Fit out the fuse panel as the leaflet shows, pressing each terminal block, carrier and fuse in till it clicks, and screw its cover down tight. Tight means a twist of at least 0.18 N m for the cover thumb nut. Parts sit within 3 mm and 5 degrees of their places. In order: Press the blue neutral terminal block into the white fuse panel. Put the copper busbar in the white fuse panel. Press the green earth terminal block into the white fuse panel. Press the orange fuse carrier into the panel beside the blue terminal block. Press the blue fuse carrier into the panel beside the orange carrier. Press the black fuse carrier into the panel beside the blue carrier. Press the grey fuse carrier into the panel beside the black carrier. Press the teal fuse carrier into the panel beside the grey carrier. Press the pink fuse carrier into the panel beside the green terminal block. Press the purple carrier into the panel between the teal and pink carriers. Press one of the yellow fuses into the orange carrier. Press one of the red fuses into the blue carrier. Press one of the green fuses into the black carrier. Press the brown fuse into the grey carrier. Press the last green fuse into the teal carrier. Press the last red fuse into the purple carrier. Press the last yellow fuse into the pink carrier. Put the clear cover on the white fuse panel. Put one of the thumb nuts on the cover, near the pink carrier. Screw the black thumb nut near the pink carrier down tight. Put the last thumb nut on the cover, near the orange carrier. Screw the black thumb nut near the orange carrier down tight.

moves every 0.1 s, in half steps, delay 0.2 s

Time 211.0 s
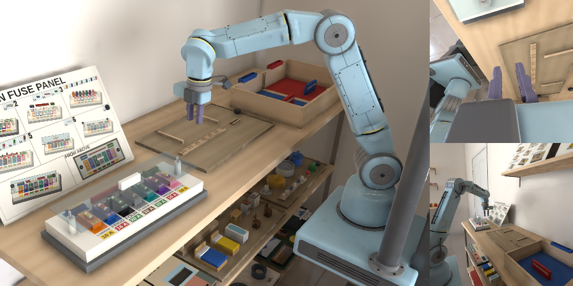C528 R493631518500600500423500563022e574564518

hold
hold
R500504523498508501514
R497510549497516503500
R495516578494526507500
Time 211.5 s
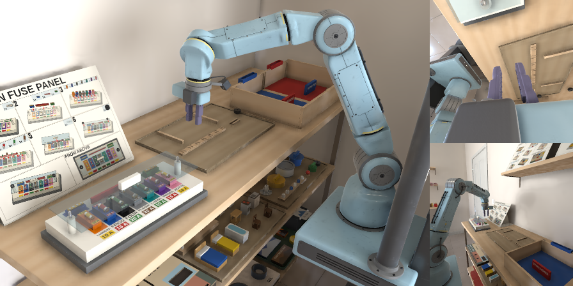C528 R493631518500600500423500564022e574564519

R494520590492530508500
R495522600493534509500
R494522604493536509500
R494522604493534509500
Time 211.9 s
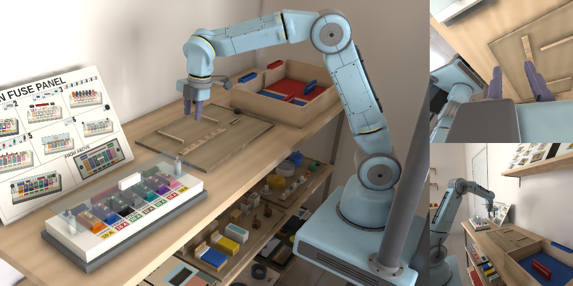C528 R492635536494600496438500578036e574565526

R493522606495534511500
R492522602495534511500
R492520602497534512500
R491522606497536510500
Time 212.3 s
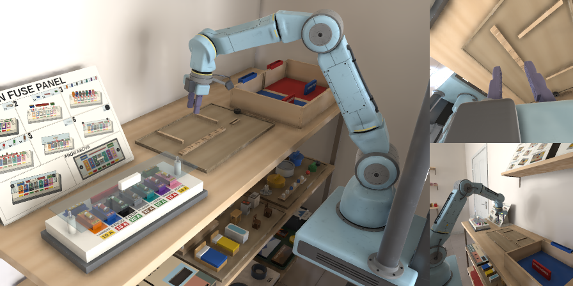C528 R491640559486599494460500592036e572568535

R494520604497536510500
R494522604499534512500
R494520604501532513500
R493520606501534513500
